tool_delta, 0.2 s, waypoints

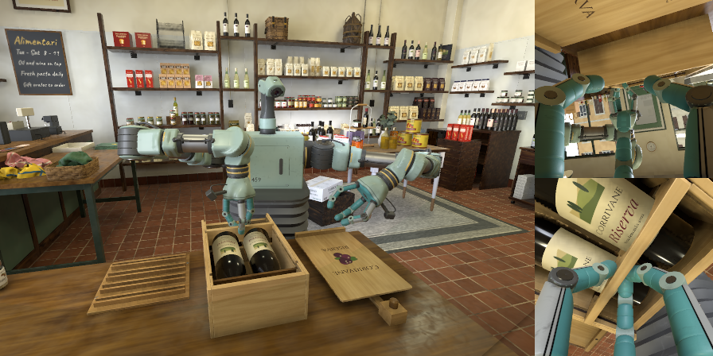R -78 349 737, 2 100 -5, -24 5 97, 6, tips 0 -17 146, 6 6 144, -6 6 144. L 201 309 738, -81 57 -14, 32 24 -91, 50, tips 0 33 146, 29 -16 147, -28 -16 147. Base. Camera 1282, 0 27 96, 100 0 0

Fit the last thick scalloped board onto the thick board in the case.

R500500517500499500494t500515492i486490490m513491491 L500500500500500500501t500500500i500500500m500500500 B500500500
